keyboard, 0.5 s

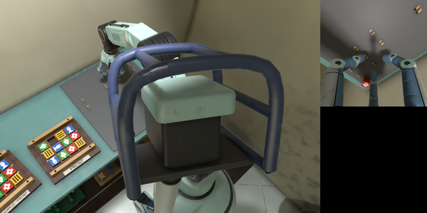R -97 1042 794, 0 100 -1, -85 1 53, 48, tips 0 -32 146, 28 16 147, -28 16 146. Base. Camera 1132, 11 85 51, 99 -12 0

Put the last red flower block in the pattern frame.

> d34 f6 w116 e15 x1
